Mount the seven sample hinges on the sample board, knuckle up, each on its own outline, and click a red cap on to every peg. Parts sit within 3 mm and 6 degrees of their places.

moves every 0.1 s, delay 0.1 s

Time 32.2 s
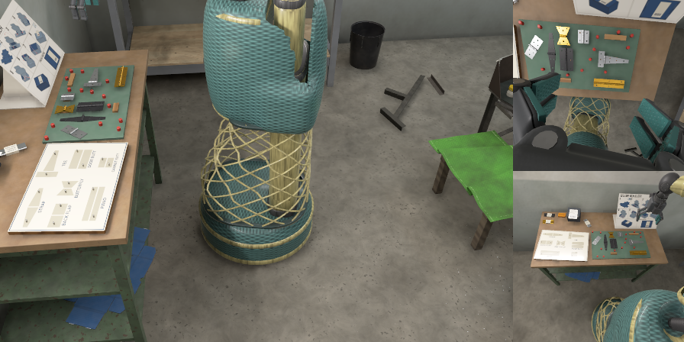C542 R339714716500600500512500599112e422625797

hold
B500500502
B500500506
B500500512
B500500518
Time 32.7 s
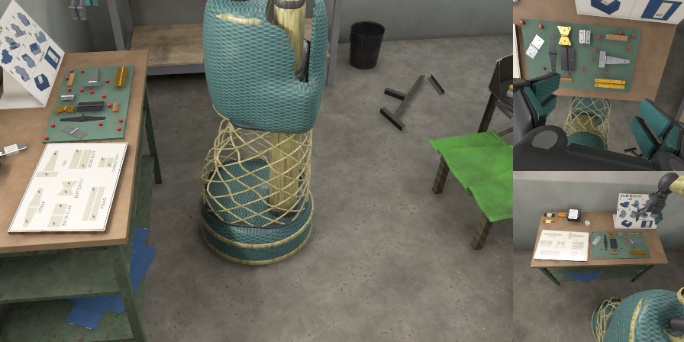C542 R339714714500600500511500599112e421625796

B500500525
R500500499 B500500531
B500500536
B500500541
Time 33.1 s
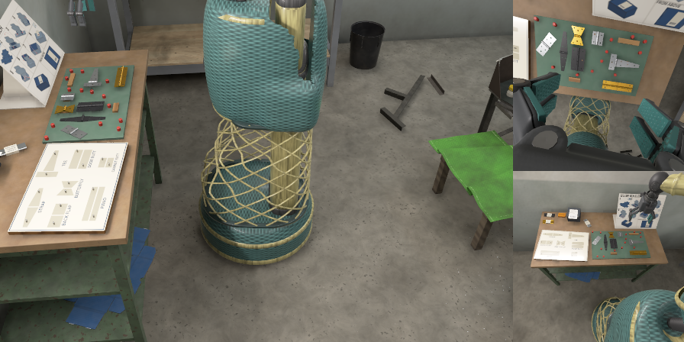C542 R339714701500600500503500600112e415625791

R500500499 B500500547
B500500552
B500500557
R501499499 B500500561
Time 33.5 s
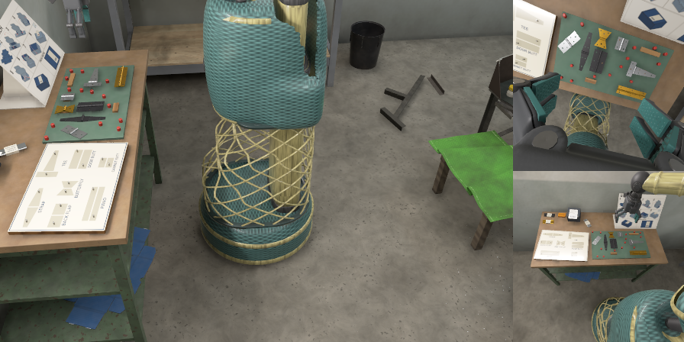C542 R343714678500600500488500599112e405625778

B500500565
R501500499 B500500569
B500500572
R500500499 B500500575
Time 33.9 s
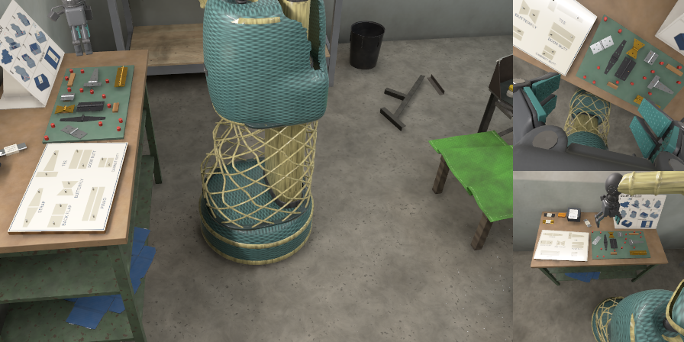C542 R353714648500600500468500595112e394625759

B500500578
B500500580
B500500582
B500500583
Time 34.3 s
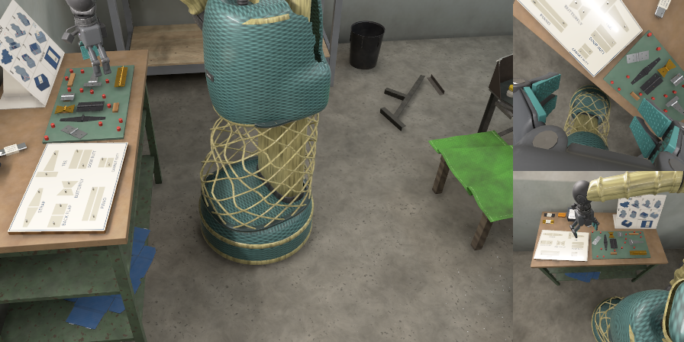C542 R372714616500600500446500584112e386625734

B500500584
R501500500 B500500585
B500500585
B500500584
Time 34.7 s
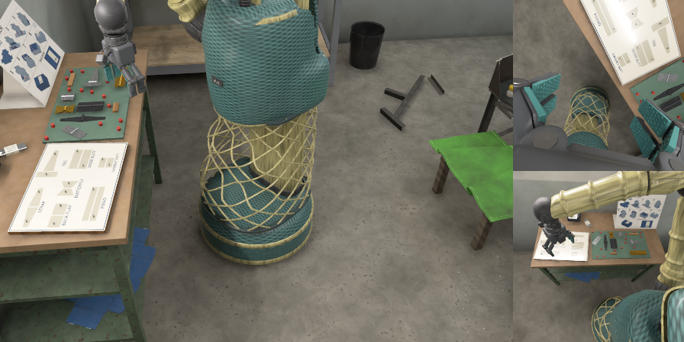C542 R402714588500600500426500568112e384625706

B500500583
B500500582
B500500580
B500500578
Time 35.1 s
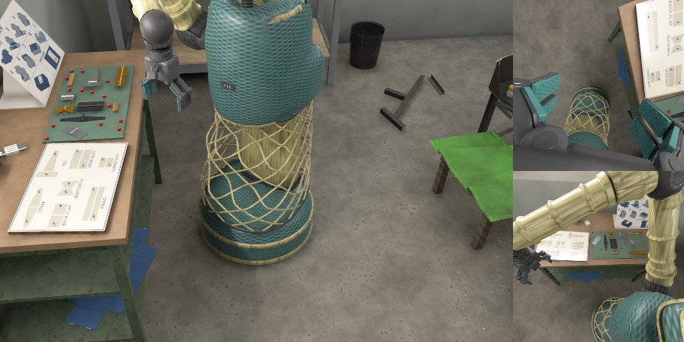C542 R436714568500600500412500547112e389625678

B500500575
B500500572
B500500569
B500500565
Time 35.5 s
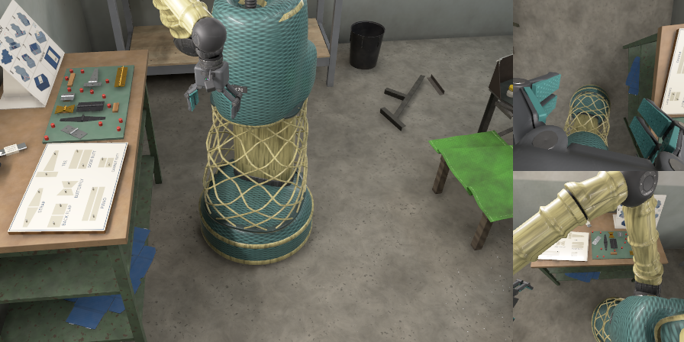C542 R470714559500600500403500526112e400625655

B500500561
B500500557
R499500500 B500500552
B500500546
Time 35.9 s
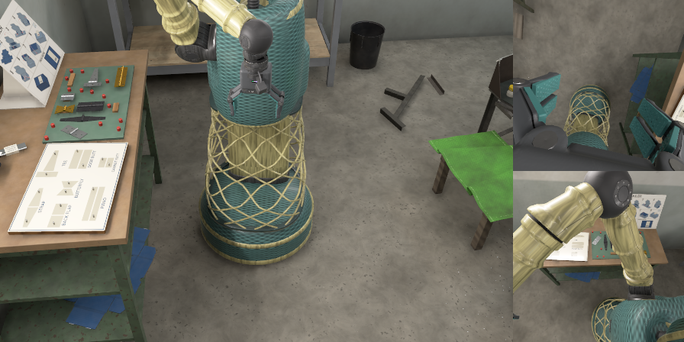C542 R499714557500600500400500508112e413625638

B500500541
B500500536
B500500530
R499499500 B500500524
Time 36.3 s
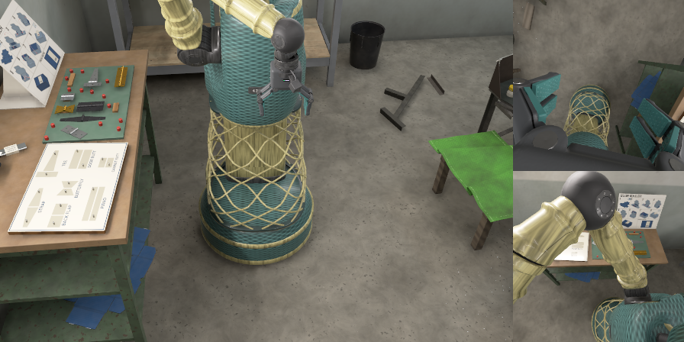C542 R517714559500600500400500496112e423625628

B500500519
B500500513
B500500506
B502500501
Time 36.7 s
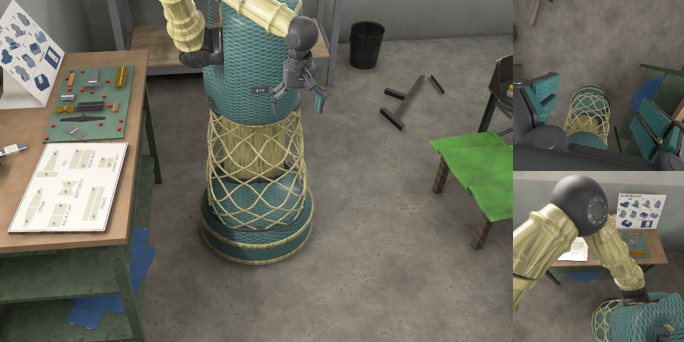C542 R525714560500600500400500491112e428625624

R499500501 B509500500
B517500499
B525500499
B534500499
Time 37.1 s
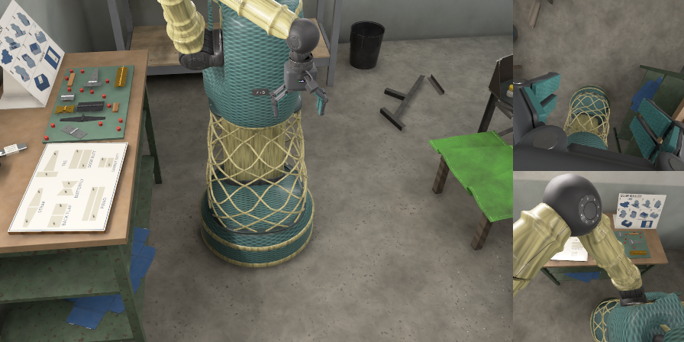C542 R525714555500600499400500491112e428625620

B541500500
B548500500
B554500500
B559500499
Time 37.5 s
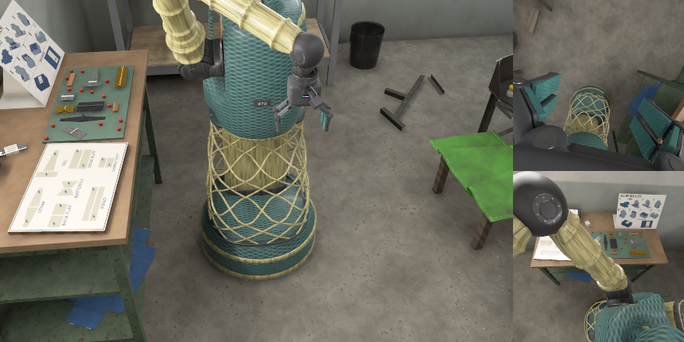C542 R527714536500600499400500491112e430625603

B563500499
B567500499
B569500500
B570500500
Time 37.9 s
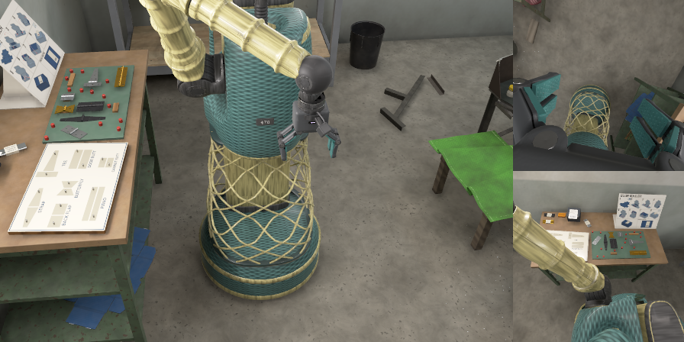C542 R529714508500600499400500491112e432625576

B570500500
B568500499
B566500499
B563500500
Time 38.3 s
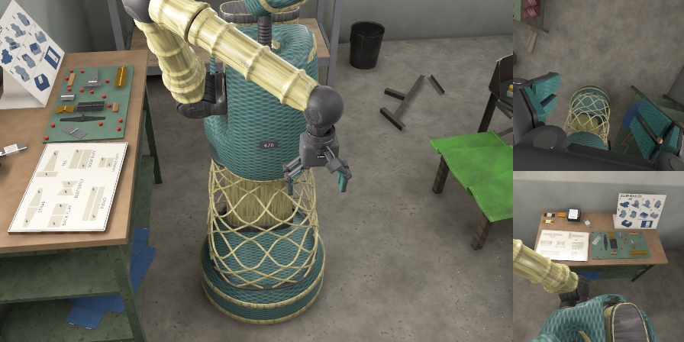C542 R531714477500600500400500491112e435625546

B558500500
B553500499
B547500499
B540500500
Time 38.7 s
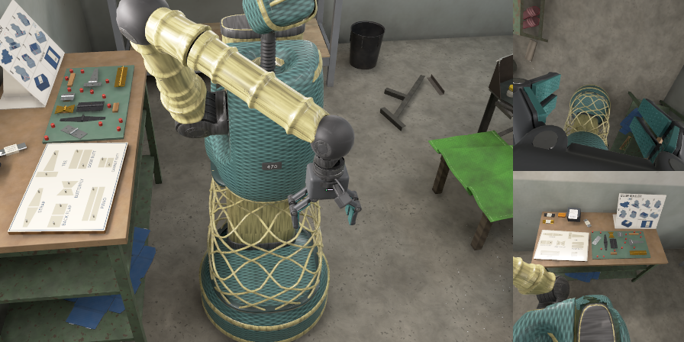C542 R533714453500600500400500491112e437625520

B532500500
B524500500
B516500500
R500499501 B508500500
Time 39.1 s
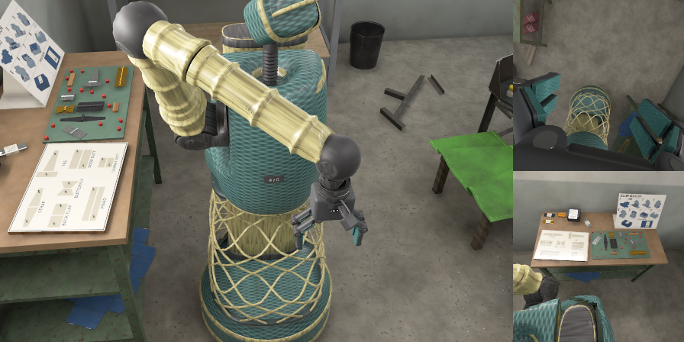C542 R534714440500600500400500491112e438625505

B502500498
B499500493
B499500486
B500500479
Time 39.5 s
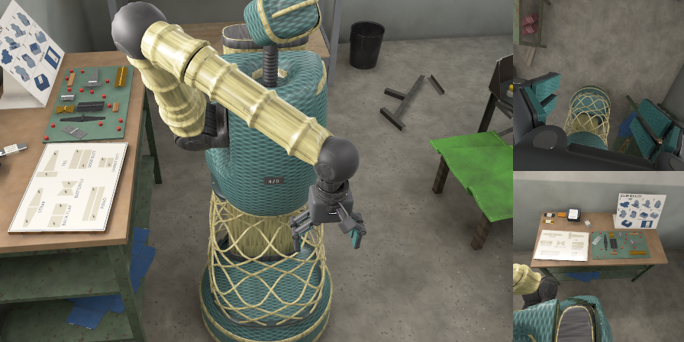C542 R532714438500600500400500493112e437625504

R499500500 B500500473
B500500467
B500500462
B500500456
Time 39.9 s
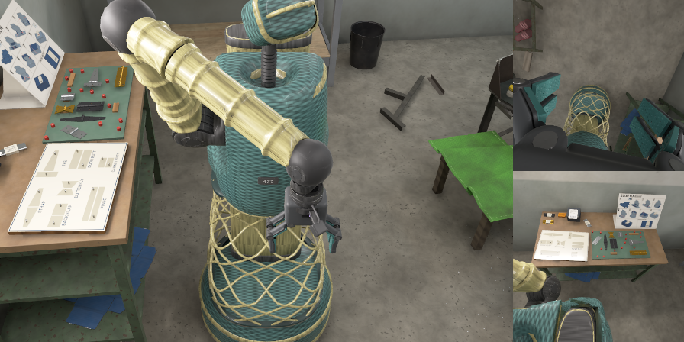C542 R518714437500600500400500502112e430625510

B499500450
R499500500 B500500445
B500500441
B500500436
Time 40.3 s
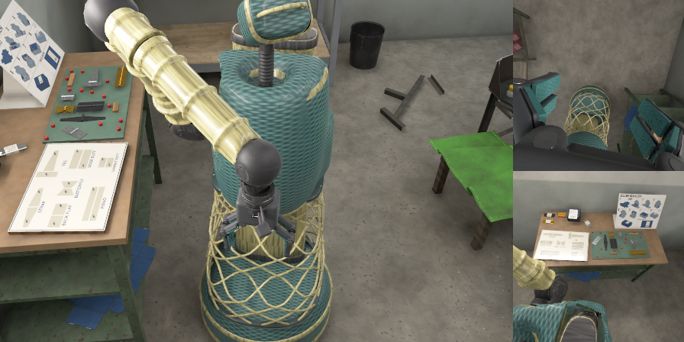C542 R494714436500600500401500517112e419625522

B500500432
R500499501 B500500429
B500500426
B500500423
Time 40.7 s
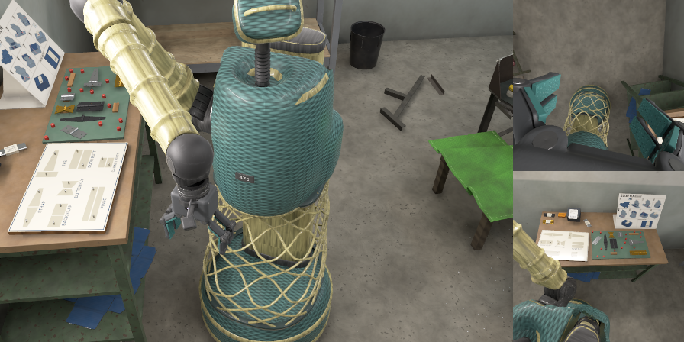C542 R461714442500600500407500537112e406625541

B500500420
B500500418
B500500417
B500500416
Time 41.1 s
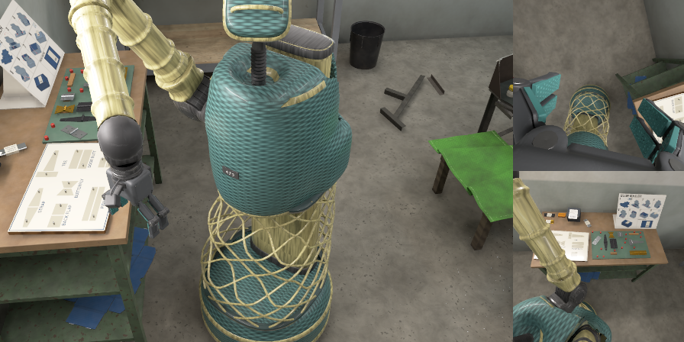C542 R426714458500600500419500559112e397625566

B500500415
B500500415
B500500416
B500500418
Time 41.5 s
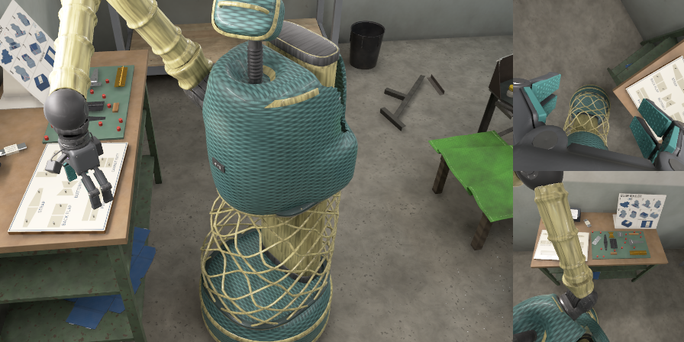C542 R394714482500600500437500578112e394625595

B500500419
B500500421
B500500423
B500500426
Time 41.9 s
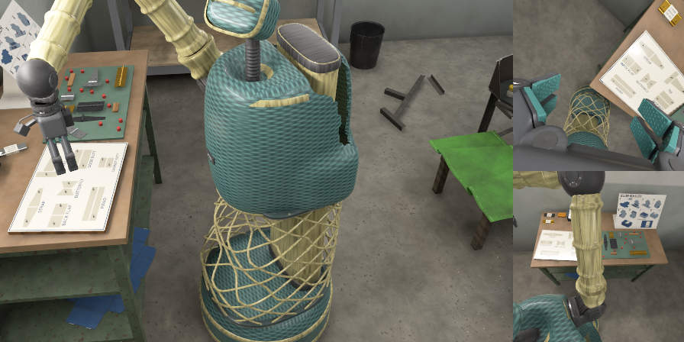C542 R371714513500600500458500591112e398625622

B500500429
B500500433
B500500437
B500500442
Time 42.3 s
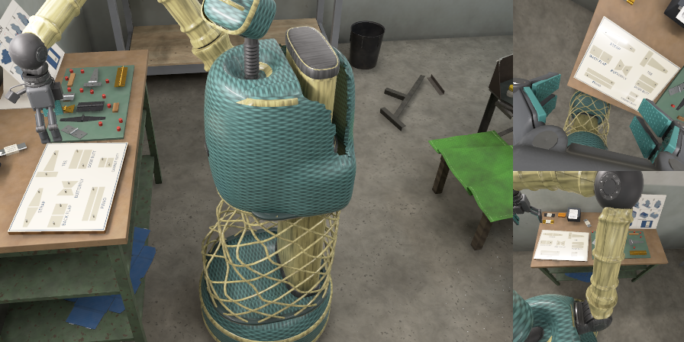C542 R357714543500600500478500598112e407625645

B500500447
B500500452
B500500457
R500500499 B500500462
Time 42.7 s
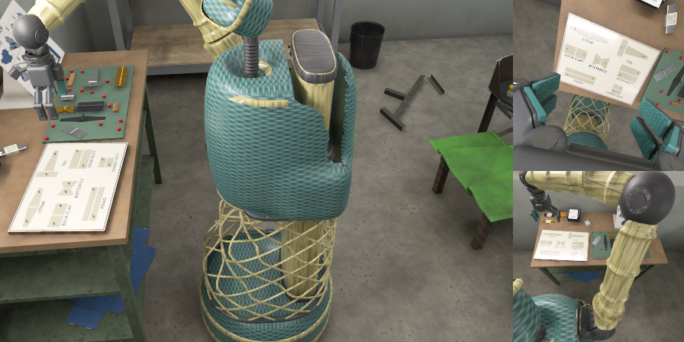C542 R351714567500600500494500600112e418625660

B500500468
B500500475
B500500481
R500500498 B500500487
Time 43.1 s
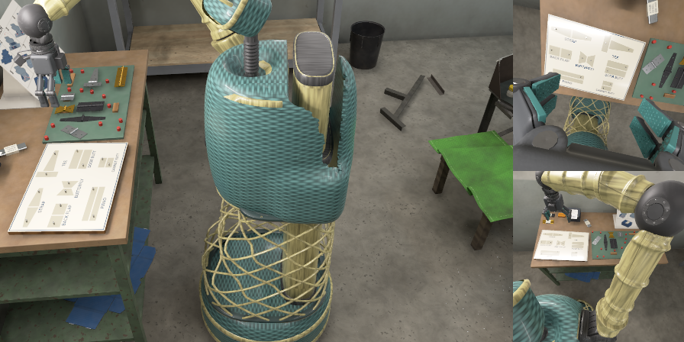C542 R350714581500600500503500600112e425625668

hold
hold
R500501501500500500460 B500500500
R499505507500500500460
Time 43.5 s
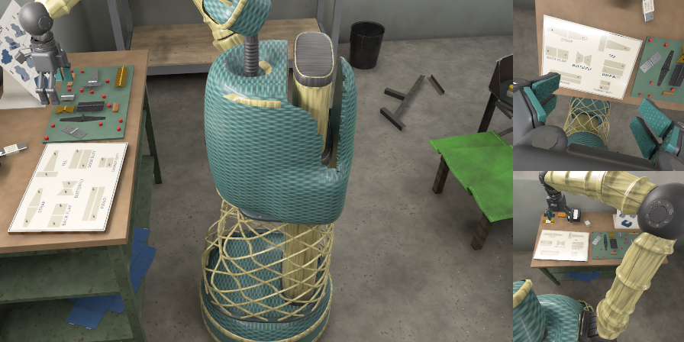C542 R350714583500600500505500600112e427625670

R498510515500500500460
R496518525500499500460
R494524534500498500460e497508525
R493529542500498500462e496511531
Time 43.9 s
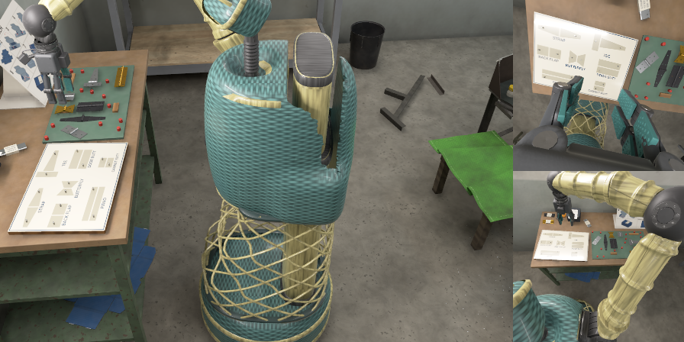C542 R348720592500600500504500600052e426626674

R492533547500498500500e496513533
R493536549500498500500e496514533
R492536549501498500500e497515532
R492536549501498500500e497516531
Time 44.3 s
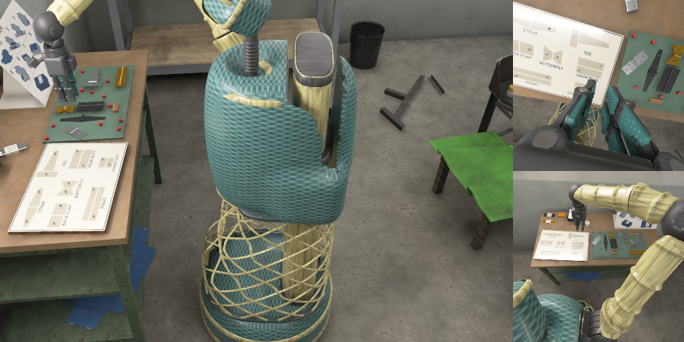C542 R345735612500600499501501600020e424632689

R492537548500498500500e497517530
R492537547500498500500e497517529
R493537547501498500500e496518528
R493538546501497500500e496519527
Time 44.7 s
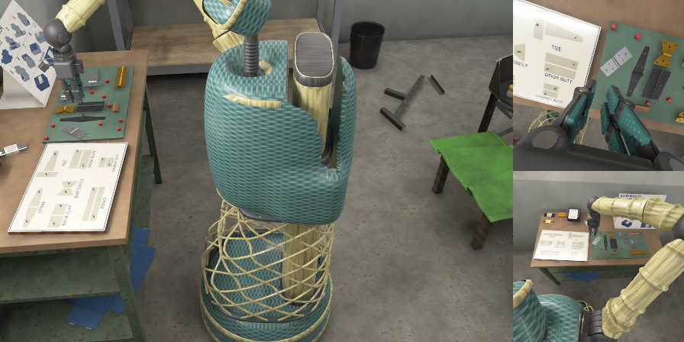C542 R341752633500600499497501600020e423640702

R493539544e496520525
R493538541500498501500e495519522
R494536537501498501500e495518520
R495533532501498500500
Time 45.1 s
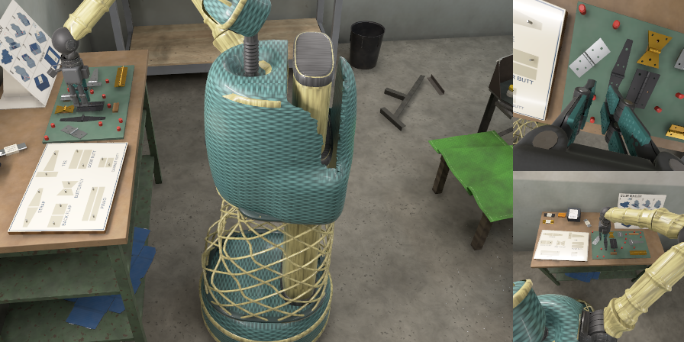C542 R338769653500600499494501600020e421649714

R495528528
R495516529500499500500
R496505531500499501500
R496499530501499501500e510508517
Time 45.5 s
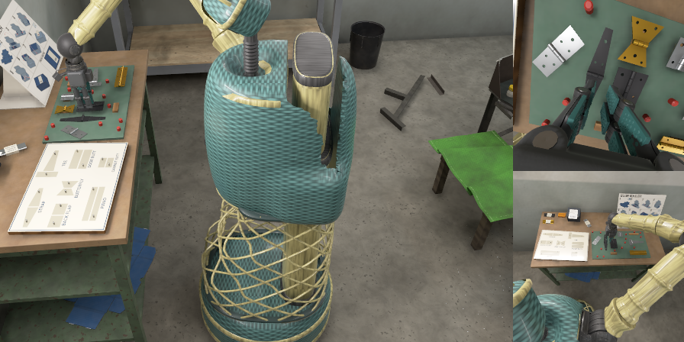C542 R336779666500600499492501600020e419656721

R496499526501499500500
R496502520
R497503514
R499504507
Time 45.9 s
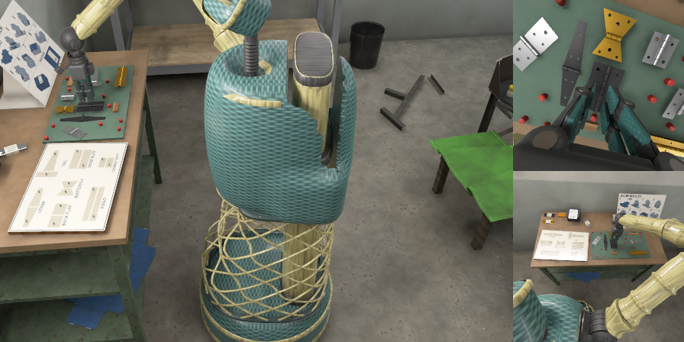C542 R334780677500600500491500600020e423659728

R500505502
R500504500
hold
hold
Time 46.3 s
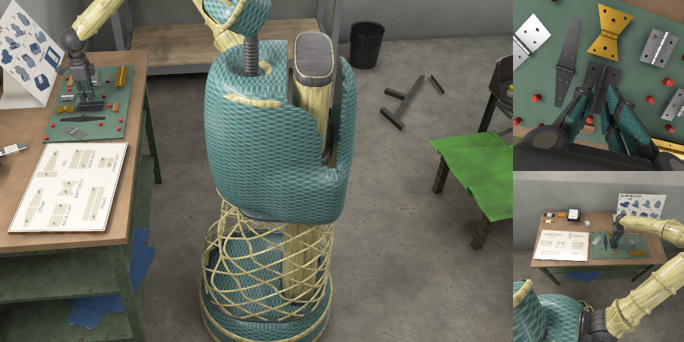C542 R334781678500600500491500600020e422660728

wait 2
R501506499
R502513498500499500500
R501516499
R500515500e494507501
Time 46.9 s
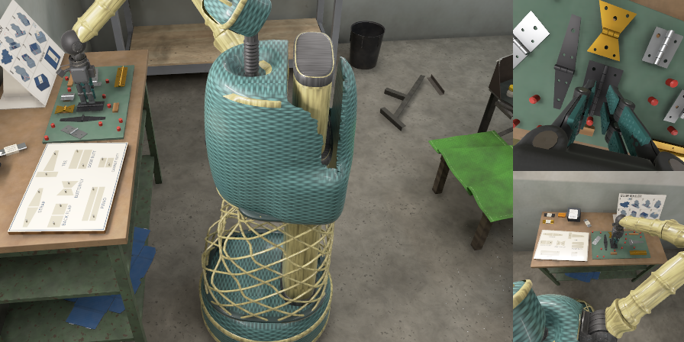C542 R334784678500600500490500599020e421661728

R500511500e495506502
R501507499e497503501
R501503499
R501502499
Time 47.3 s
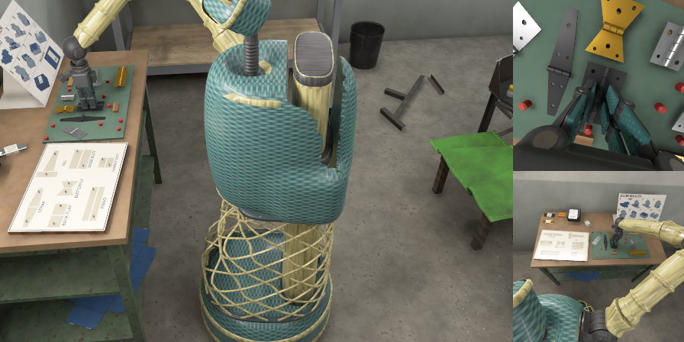C542 R334789678500600500490500599020e419663728

R500502500500500500490
R500502500500500500490
R500502499500500500484
hold
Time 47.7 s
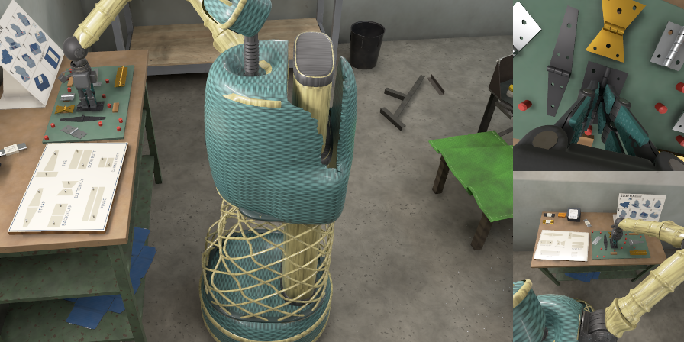C542 R334789678500600500490500599010e419663728

hold
hold
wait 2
R501492500
R501483498500502500500
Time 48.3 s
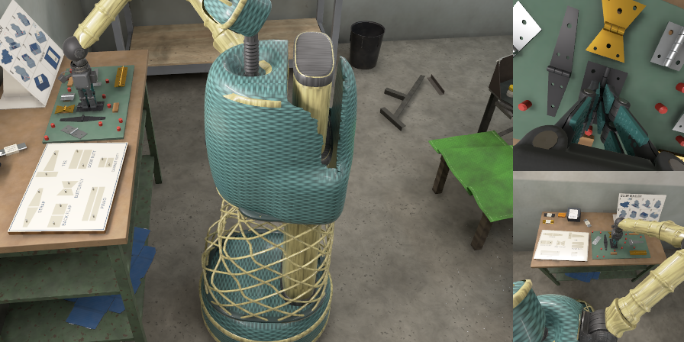C542 R334789678500600500490500599009e419663728

R502476486500509500500
R503475472500517500500e500480479
R505483457501525500500e492476466
R506492448500532500500
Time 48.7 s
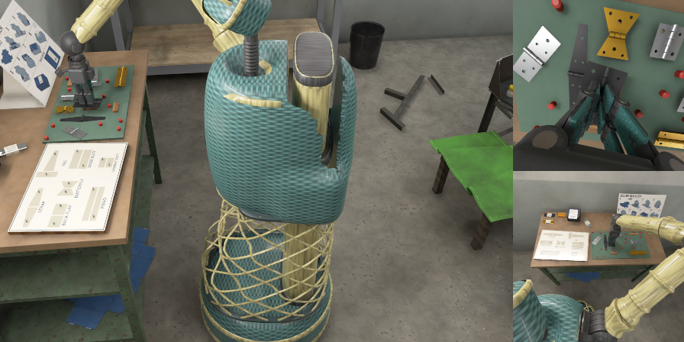C542 R335780670499600500508500600009e421657723

R507498444500535500500
R507500443500535500500e484475443
R507499444499534500500e487479443
R507500445499534500500e490481441
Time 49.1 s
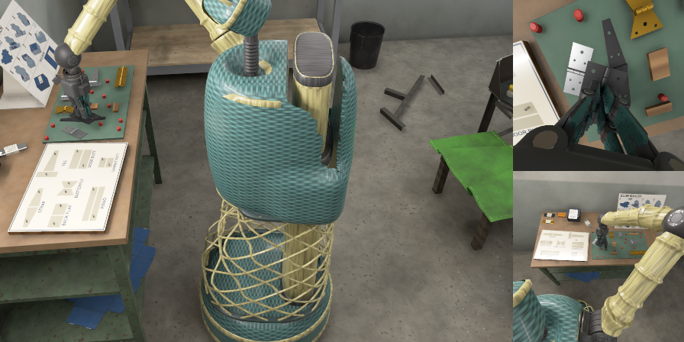C542 R338779645500600501557499582009e414645700

R507500448499533500500
R507499451500530500500
R506499455500527500500
R505500459499525500500e498492455
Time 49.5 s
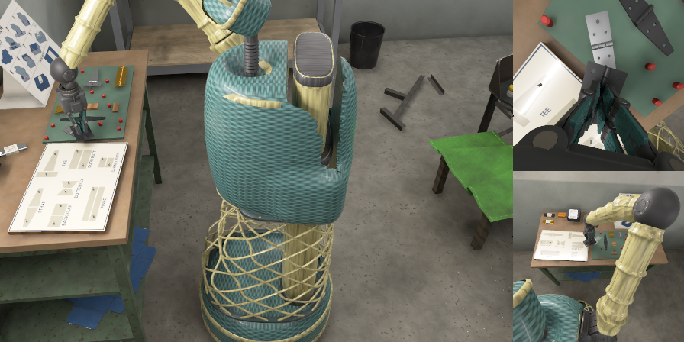C542 R341779623500600501588500547009e411637673

R504500464499523500500e499495462
R503500468499520500500e501496464
R503501472500517500500e501498468
R503503476500515500500
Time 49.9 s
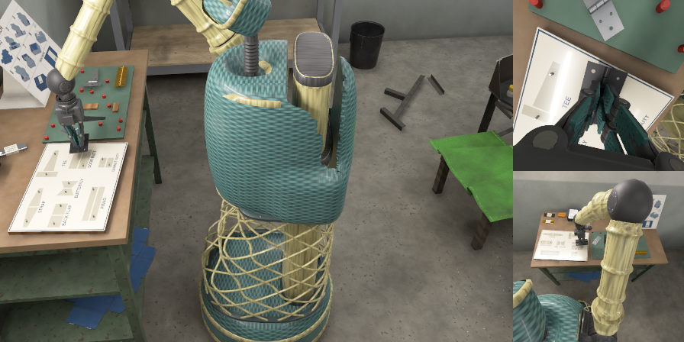C542 R343779608500600500599500515009e411634654

R503506482500510500500
R502508487500505500500
R501508493
R500507498
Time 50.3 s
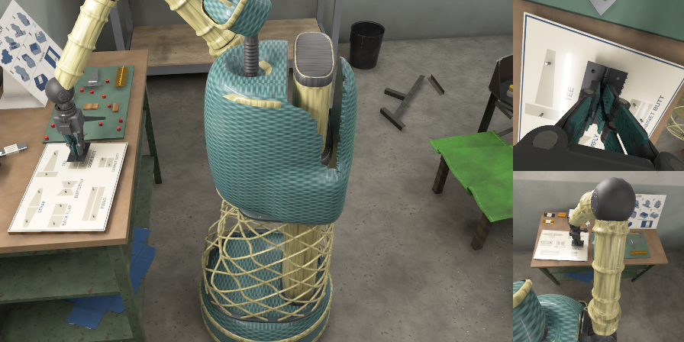C542 R344782600500600501600500502009e411634643

hold
hold
hold
hold
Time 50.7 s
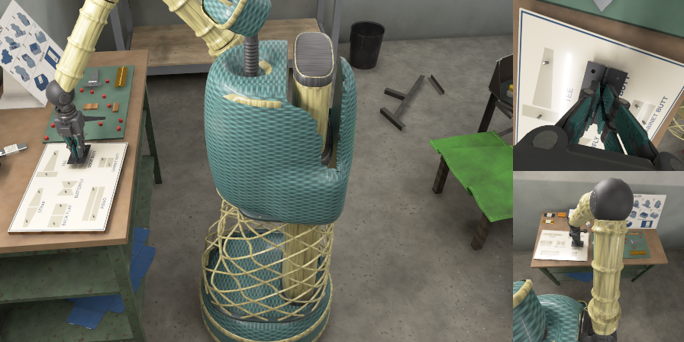C542 R344784600500600500600500502009e409635642

R500503500500501500500
R499506500
R499507499
R500507499
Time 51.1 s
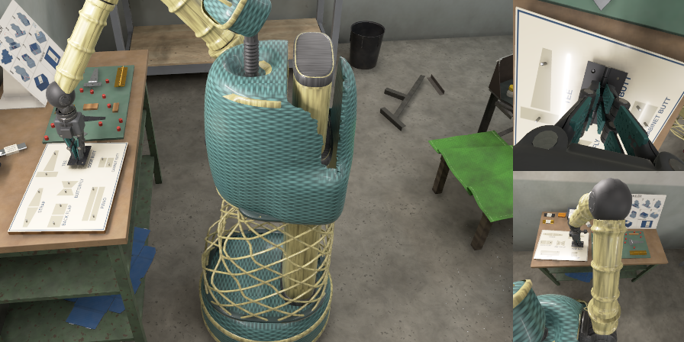C542 R344786600500600500600500501009e409636642

R501507500
R500507500
R500506500
R500504500
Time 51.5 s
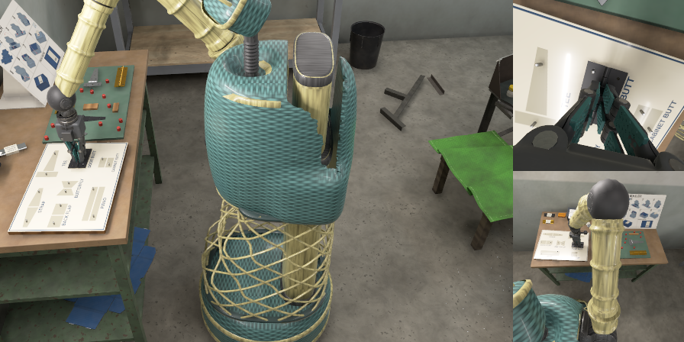C542 R344789600501600500600499502009e407637640

hold
hold
R500502500500500500511
hold
